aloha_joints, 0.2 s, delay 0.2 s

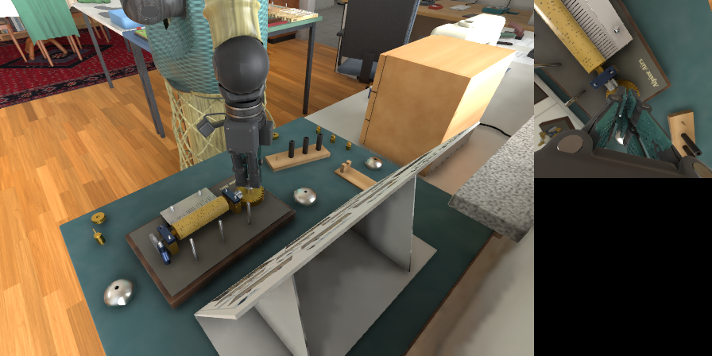R joints 143 -7 0 117 14 -26 120, 654 -183 83, 0 0 -100, -78 62 0, 4. Torso joints 575. Base. Camera 1069 -358 470, -67 35 -65, 47 88 -1
[2.490, -0.126, -0.007, 2.044, 0.247, -0.450, 2.091, 0.03, 0.575, 0.000, 0.000, 0.000]

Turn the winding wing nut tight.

[2.489, -0.128, -0.006, 2.044, 0.250, -0.450, 2.093, 0.17, 0.575, 0.000, 0.000, 0.000]
